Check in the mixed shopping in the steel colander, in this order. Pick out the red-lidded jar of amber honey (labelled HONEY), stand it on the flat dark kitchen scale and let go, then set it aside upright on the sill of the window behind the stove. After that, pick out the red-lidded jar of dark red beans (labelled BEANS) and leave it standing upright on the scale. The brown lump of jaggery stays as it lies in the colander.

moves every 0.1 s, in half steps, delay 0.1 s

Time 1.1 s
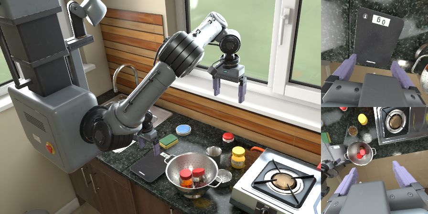C531 R552649496500600500574500433094e508577435 L464747549500600500574500433094e380722533

hold
R500494500 L500494500
R500482500e500482500 L500482500e500482500
R500466500e500464500 L500466500e500464500
R500452500e498456500 L502454500e502456500
R500450500e496456502 L500450500e502458500
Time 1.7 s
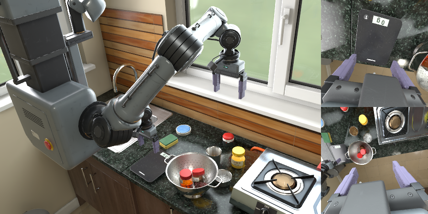C531 R552643496500600500574500433094e508573435 L464741549500600500574500433094e380718533

R500454500e498456502 L500452500e502458500
R500458500e500458500 L500458500e500458500
R500464500e502460498 L500464500e498460500
R500476500e506468496 L500476500e496462498
hold
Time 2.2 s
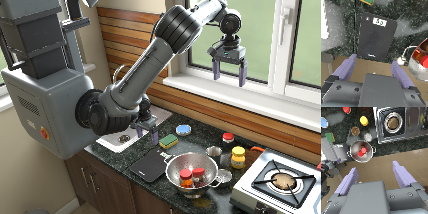C531 R552631496500600500574500433094e507561435 L464730549500600500574500433094e380706533

hold
R500500500
hold
hold
B500500498
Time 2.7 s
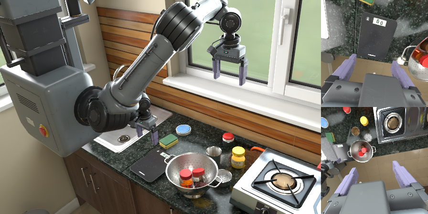C531 R552631497500600500574500433094e508559435 L464729549500600500574500433094e380704533

B501500490
B502501476
B503501461
B504501449
B505501440
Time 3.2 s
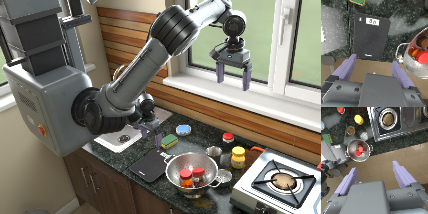C531 R554631484500600500568500427094e505559428 L471729544500600500568500427094e384704534

B505501433
B506501430
B506502430
B505502434
B504501441
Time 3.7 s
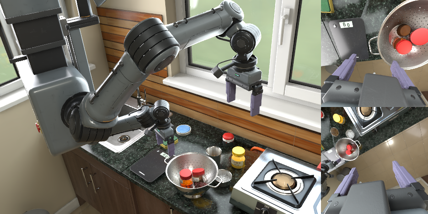C531 R552631446500600500547500412094e491559405 L488729525500600500547500412094e401704539

B504501451
B503501463
B502500478
B501500492
hold
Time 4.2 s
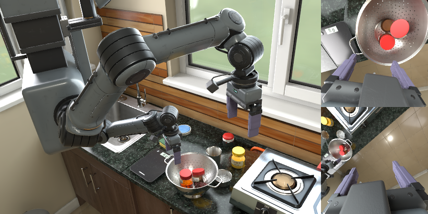C531 R547631425500600500533500406094e479559392 L494729513500600500533500406094e413704539

hold
hold
hold
hold
L502502498500502498492
L509506493501510492500
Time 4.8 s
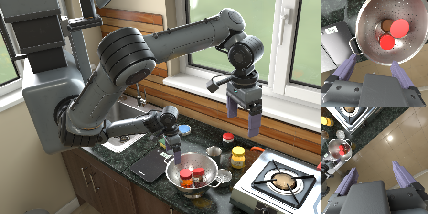C531 R547631426500600500534500406094e479559393 L494729513500600500534500406094e413704539

L517512485501520486500
L521512479501526482500
L521512479501526480500
L521514483501524480500
L519518485501524482500
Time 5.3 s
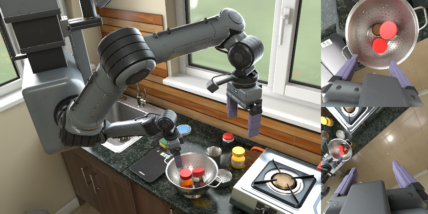C531 R547631426500600500533500406094e479559393 L499732509513599500516498401086e411704540

L519526487499522484500
L517532491499516486500
L508520497501508492500
L502506500
hold
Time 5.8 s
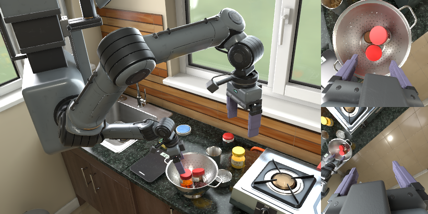C531 R547631426500600500533500406094e479559393 L503738506526597497499497400086e407705542

hold
L508536501
L516570501498500498500
L516576499
L516568499498498498500
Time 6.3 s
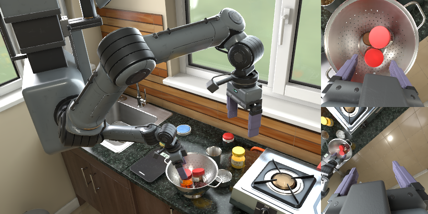C531 R547631426500600500533500406094e479559393 L505748506527596496498497400086e407705542

L516558499
L514548499
L508528499
hold
hold
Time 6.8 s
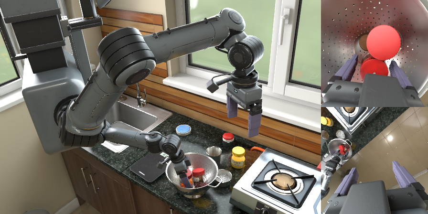C531 R547631426500600500533500406094e479559393 L509760506527596496499496400086e409705541

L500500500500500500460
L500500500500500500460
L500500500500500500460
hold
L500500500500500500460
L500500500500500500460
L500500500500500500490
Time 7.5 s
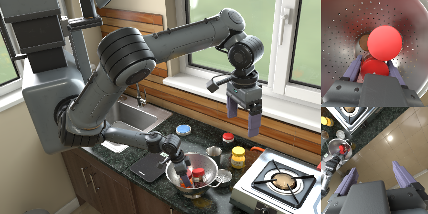C531 R547631426500600500533500406094e479559393 L509761506527596496499496400064e409705541

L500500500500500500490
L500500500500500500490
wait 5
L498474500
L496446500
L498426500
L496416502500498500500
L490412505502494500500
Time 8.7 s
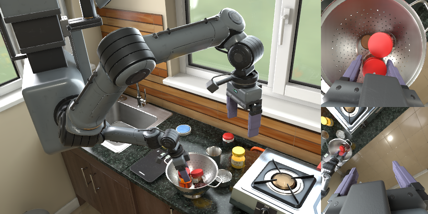C531 R547631426500600500533500406094e479559393 L508751506527596496499496400065e409705541

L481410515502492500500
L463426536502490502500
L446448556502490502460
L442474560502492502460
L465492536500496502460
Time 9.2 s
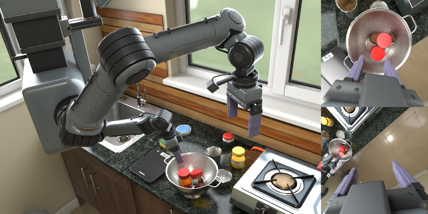C531 R547631425500600500533500406094e479559392 L500729514528596499507497400054e405705546

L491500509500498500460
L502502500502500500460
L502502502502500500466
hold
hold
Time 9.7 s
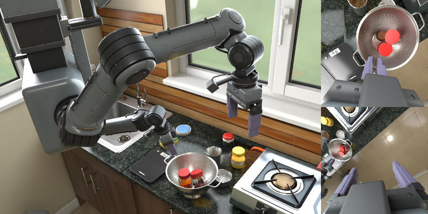C531 R547631426500600500533500406094e479559392 L496728518527596500509498400006e401706548

L510520479498506500540
L519542459498512498540
L521546451496512498540
L519540459496512498540
L510524475498508498540
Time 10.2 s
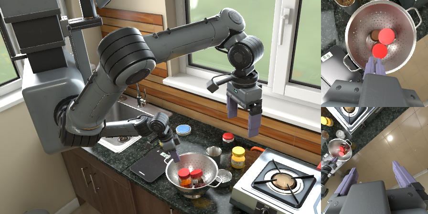C531 R547631426500600500533500406094e479559393 L499735511528596497502496400015e402706545

L503506490500502500540
L500500500500500500540
L500500500500500500528
hold
hold
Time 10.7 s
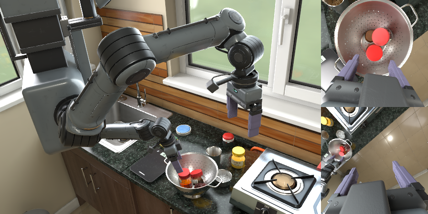C531 R547631426500600500533500406094e479559393 L501739508528596496499496400086e403706543

L512534499
L520568497
L522572498500500498500
L520564497
L518556497
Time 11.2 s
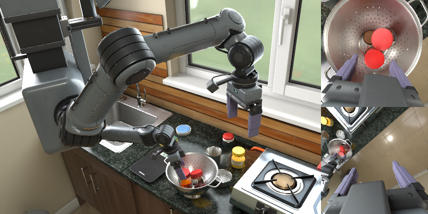C531 R547631426500600500533500406094e479559393 L504750507529596496499496400086e404706543

L514548497
L508528499
hold
hold
L500500500500500500460
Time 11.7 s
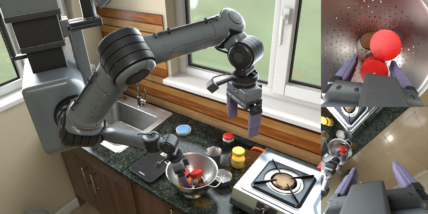C531 R547631426500600500533500406094e479559393 L507760507529596496499496400086e407705542

L500500500500500500460
L500500500500500500460
hold
L500500500500500500460
L500500500500500500460
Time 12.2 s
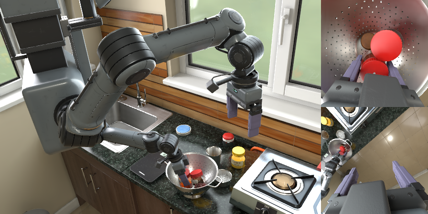C531 R547631426500600500533500406094e479559393 L507760507529596496499496400064e407705542

L500500500500500500490
L500500500500500500490
L500500500500500500490
hold
hold
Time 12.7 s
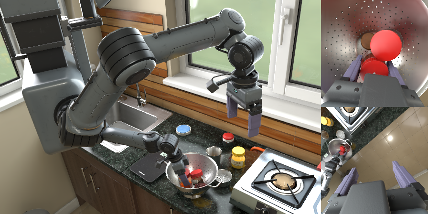C531 R547631426500600500533500406094e479559393 L507760507529596496499496400064e407705542

hold
hold
L498474500
L496446500
L496430502
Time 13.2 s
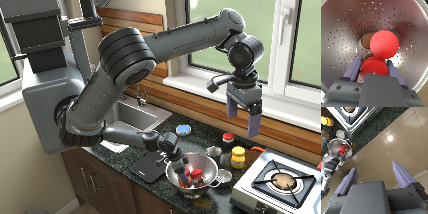C531 R547631426500600500533500406094e479559393 L507756507529596496499496400064e406705542

L496420502500498500500
L492410505500494502500
L483408515500492502500
L465422536502490502500
L448444556502490504500
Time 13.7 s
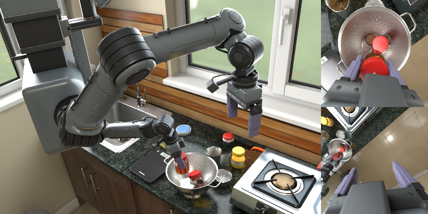C531 R547631425500600500533500406094e479559392 L503734510528596497503496400064e407705543

L437472570502490504500
L431492573502490504500
L428500577502490504500
L430502577502490502500
L433510575502490502500
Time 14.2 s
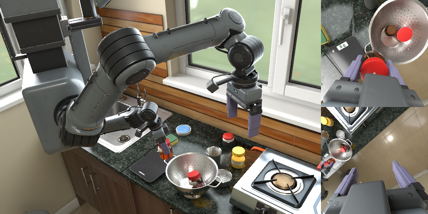C531 R547631426500600500533500406094e479559392 L485728529525597501513497401064e391706549

L435524574502490504500
L441544566502490504500
L450562555502490504500
L463572538502492502500
L478574523502492502500
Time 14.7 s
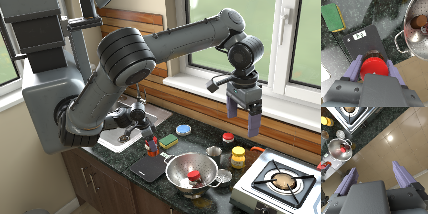C531 R547631426500600500533500406094e479559392 L469740547522598504522499402064e370704549

L491568513500492502500
L497562508500494502500
L498554500
L498544500
L498524500
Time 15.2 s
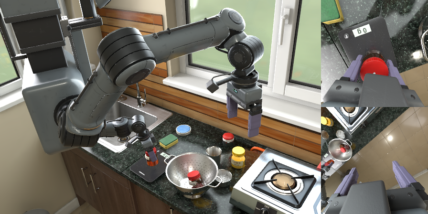C531 R547631426500600500533500406094e479559392 L467758549520598505527500404064e366703546

L500506500
hold
hold
L500500500
L500504500
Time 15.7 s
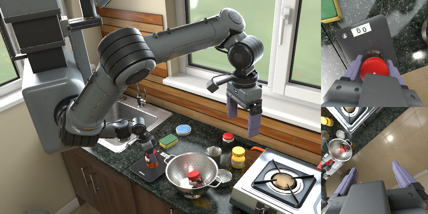C531 R547631426500600500533500406094e479559393 L467760549520598505527500404064e365703546

L500508500
L500510500
L500510500
L500510500
L498498500
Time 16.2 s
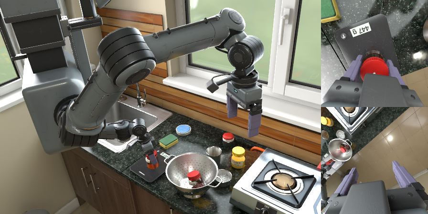C531 R547631426500600500533500406094e479559393 L467762549520598505527499404064e366703545

hold
hold
hold
hold
hold
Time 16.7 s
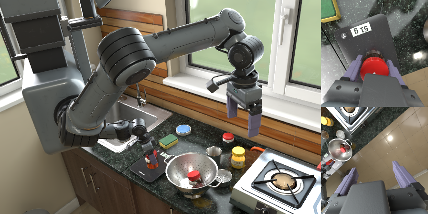C531 R547631426500600500533500406094e479559393 L467762549520598505527500404064e366703545

L500500500500500500530
hold
hold
hold
hold
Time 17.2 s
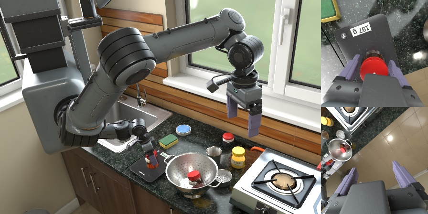C531 R547631426500600500533500406094e479559393 L467762549520598505527500404084e366703545

hold
L498496500502500496500
L494480500503504488500
L486466499505506480500
L484462495506506474500
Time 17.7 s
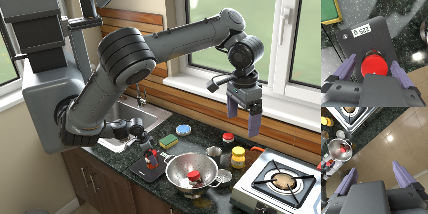C531 R547631426500600500533500406094e479559392 L466759549526596507525500403094e363702547

L486462497506508474500
L486462495506508474500
L488466497506506478500
L492480499503502488500
L498494498
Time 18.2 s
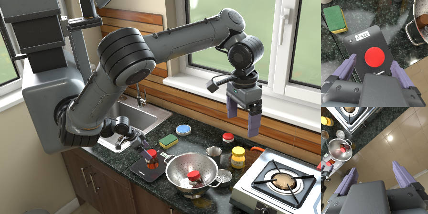C531 R547631426500600500533500406094e479559392 L462749548547588509519500402094e349693559

hold
hold
L516528505500502500500
L532554508
L534556506
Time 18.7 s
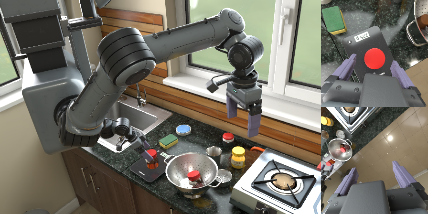C531 R547631426500600500533500406094e479559393 L464753549548587509519500402094e349694559

L526546506
L514528503
hold
hold
L498500500500500500460
L500500500500500500460
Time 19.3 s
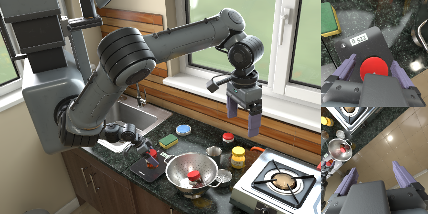C531 R547631426500600500533500406094e479559393 L469761550548587509519500402094e355697556

L500500500500500500460
hold
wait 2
L500500500500500500460
L500500500500500500460
L500500500500500500460
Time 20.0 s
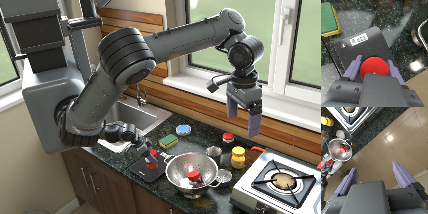C531 R547631426500600500533500406094e479559393 L469761550548587509519500402065e355697556

L500500500500500500490
L500500500500500500490
L500500500500500500490
hold
hold
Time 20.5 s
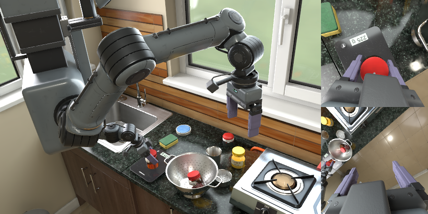C531 R547631426500600500533500406094e479559393 L469761550548587509519500402065e355697556

hold
hold
hold
L504468504
L509436509
